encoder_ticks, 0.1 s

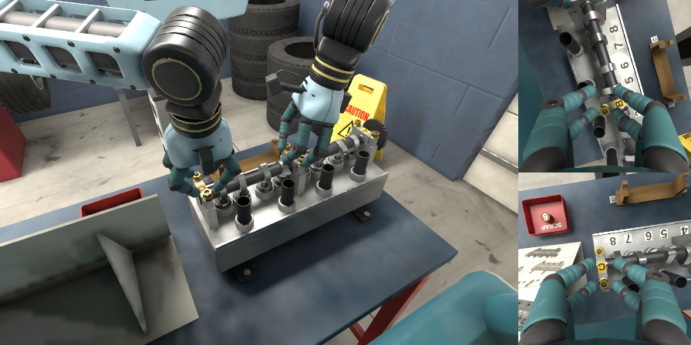R joints 78 31 -86 84 -85 94 151, 459 -120 200, -29 5 -96, 14 99 0, 22, tips 19 -19 131, 19 19 131, -19 19 131, -19 -19 131. L joints 94 29 -109 91 -73 62 -143, 471 45 200, -9 -27 -96, -95 32 0, 22, tips 19 19 131, 19 -19 131, -19 -19 131, -19 18 131. Torso joints 803. Base. Camera 796 -202 509, -66 35 -66, 48 88 0
2931,2403,1064,3003,1076,3118,3762,22,19,-19,131,19,19,131,-19,19,131,-19,-19,131,3115,2382,812,3088,1216,2756,420,22,19,19,131,19,-19,131,-19,-19,131,-19,18,131,803,0,0,2048

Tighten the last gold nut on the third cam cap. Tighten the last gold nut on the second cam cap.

2959,2358,1030,2989,1031,3178,3443,20,19,-18,131,19,18,131,-19,18,131,-19,-18,131,3167,2404,759,3173,1122,2661,864,20,19,19,131,19,-18,131,-19,-19,131,-19,18,131,803,0,0,2048
